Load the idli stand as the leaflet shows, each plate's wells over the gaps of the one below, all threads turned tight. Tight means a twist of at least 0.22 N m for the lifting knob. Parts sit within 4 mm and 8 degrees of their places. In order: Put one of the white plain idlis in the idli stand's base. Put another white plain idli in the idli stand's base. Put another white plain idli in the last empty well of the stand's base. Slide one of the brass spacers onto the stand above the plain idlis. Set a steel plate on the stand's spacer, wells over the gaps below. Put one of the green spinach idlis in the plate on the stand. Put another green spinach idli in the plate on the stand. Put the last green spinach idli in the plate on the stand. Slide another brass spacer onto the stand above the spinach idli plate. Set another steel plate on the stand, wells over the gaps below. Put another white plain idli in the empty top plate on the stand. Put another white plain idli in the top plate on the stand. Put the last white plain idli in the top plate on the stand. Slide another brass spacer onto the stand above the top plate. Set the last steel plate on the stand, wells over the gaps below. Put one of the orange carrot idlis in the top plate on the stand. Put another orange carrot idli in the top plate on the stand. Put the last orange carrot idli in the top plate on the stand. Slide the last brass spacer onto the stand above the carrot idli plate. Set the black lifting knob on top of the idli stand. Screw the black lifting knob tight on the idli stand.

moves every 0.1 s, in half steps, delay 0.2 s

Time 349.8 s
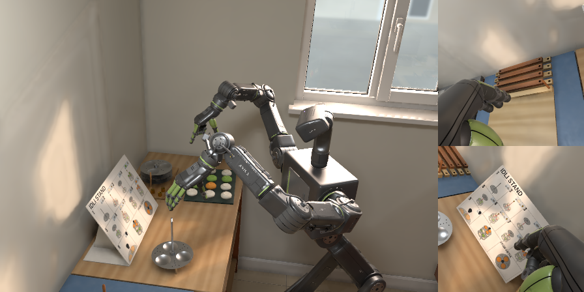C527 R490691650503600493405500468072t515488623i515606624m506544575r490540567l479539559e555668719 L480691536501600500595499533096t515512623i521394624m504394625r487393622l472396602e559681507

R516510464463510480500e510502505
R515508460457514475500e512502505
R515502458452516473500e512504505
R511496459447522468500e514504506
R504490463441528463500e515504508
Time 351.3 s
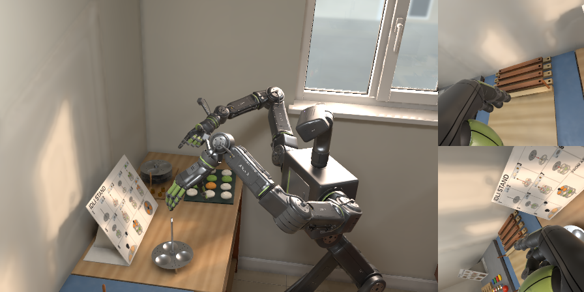C527 R473684642472474408434575498072t515488623i515606624m506544575r490540567l479539559e568672725 L480691536501600500595499533096t515512623i521394624m504394625r487393622l472396602e559681507

R473610669426594434500
R503620677427598436500e530512508
R534616682428602442500e534516509
R560602678429606450500e541520511
R581580672428608461500e545524510
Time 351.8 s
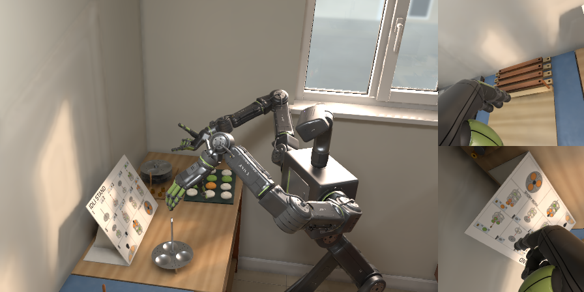C527 R459709689404474493477592469072t515488623i515606624m506544575r490540567l479539559e576677728 L480691536501600500595499533096t515512623i521394624m504394625r487393622l472396602e559681507

R595556655429606471500e551532510
R600536633429600480500e550538508
R598526604429592486500e546542507
R594520576430584490500e544546508
R590520550431574492500e541548504
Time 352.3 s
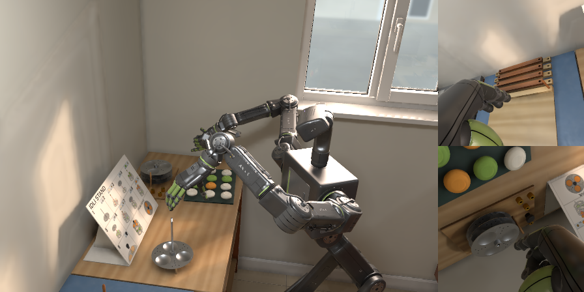C527 R482733737442533575458567438072t515488623i515606624m506544575r490540567l479539559e589685731 L480691536501600500595499533096t515512623i521394624m504394625r487393622l472396602e559681507

R584522529431566492500e539548503
R576520509433558491500e532552503
R567518493434550490500e528552502
R557514481435542492500e523546499
R549508475438534494500e520546498
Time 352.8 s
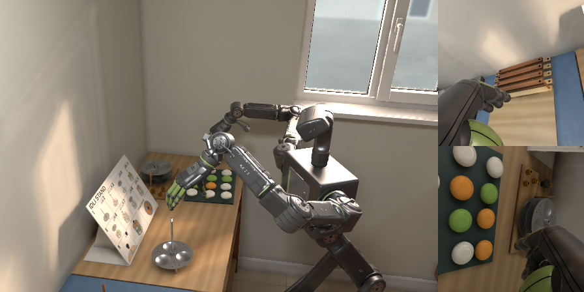C527 R508743749497584554422532446072t515488623i515606624m506544575r490540567l479539559e601698732 L480691536501600500595499533096t515512623i521394624m504394625r487393622l472396602e559681507

R542504473443526492500e516544497
R536500473448520493500e508542500
R531494472452516493500e508540498
R525492474457514494500e506530498
R520494477463510496500e507532496
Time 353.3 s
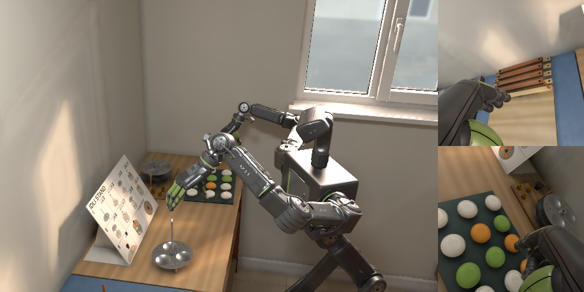C527 R522747740512599498409510460072t515488623i515606624m506544575r490540567l479539559e606711732 L481691536501600500595499533096t515512623i521394624m504394625r487393622l472396602e559681508

R518492482470506498500e503528497
R512492486477504499500e501518498
R510494491482502497500e498510501
R507494494491502498500e500506500
R503496495
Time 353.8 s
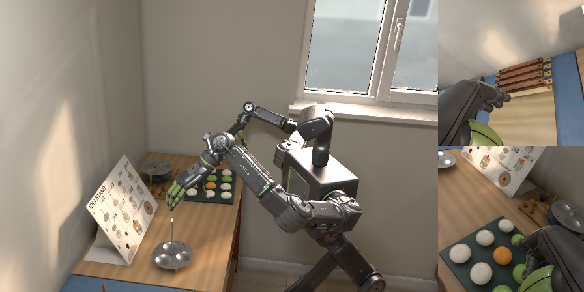C527 R527745733513592464406501466072t515488623i515606624m506544575r490540567l479539559e608719731 L481691536501600500595499533096t515512623i521394624m504394625r487393622l472396602e559680507

R501496498500500500500
R501498498
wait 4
R501496498
hold
hold
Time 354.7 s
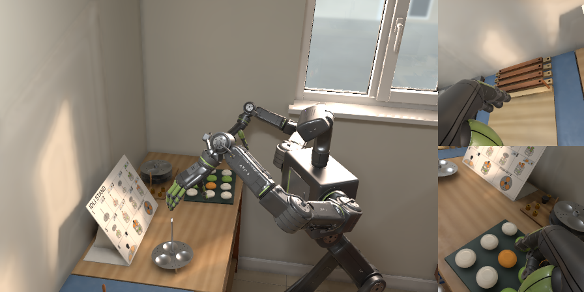C527 R528744732514591460406500467072t515488623i515606624m506544575r490540567l479539559e608720731 L480691536501600500595499533096t515512623i521394624m504394625r487393622l472396602e559681507

R500500500 L503498495
R493512512 L517500487
R483530526t500505501i500495501 L533500478
R472556540t500512501i500489501 L552498464
R466578552500500500500t500514501i500486501 L565498453
